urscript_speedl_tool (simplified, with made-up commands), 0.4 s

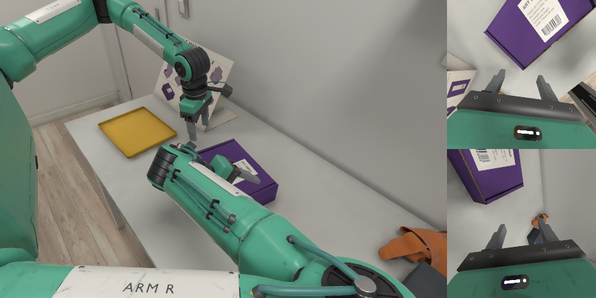R 60 486 406, 74 62 25, 54 -78 32, 70. L -64 484 650, 5 100 2, -41 4 -91, 70. Base. Camera 660, 1 65 76, 100 -2 0

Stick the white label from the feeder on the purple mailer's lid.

halt
